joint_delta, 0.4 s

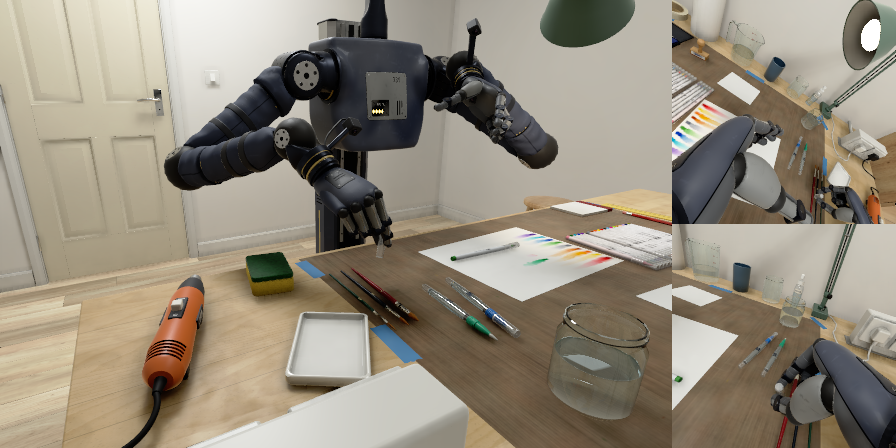R joints -2 54 -2 125 49 -54 40, 489 -265 824, 19 40 -90, 98 -3 19, 1, tips 15 34 124, 16 56 125, 7 45 64, -10 41 57, -22 41 52. L joints 53 21 -53 143 24 -99 138, 427 -34 1009, 29 -86 -42, -87 -42 26, 96, tips 15 12 123, 21 -106 124, 4 -106 125, -13 -107 122, -28 -104 102. Torso joints 588. Camera 975 -616 1043, -83 46 -31, 48 88 0

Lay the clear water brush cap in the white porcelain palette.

R577565440415574552306499t501509498i501491497m500500499r499501499l500500500
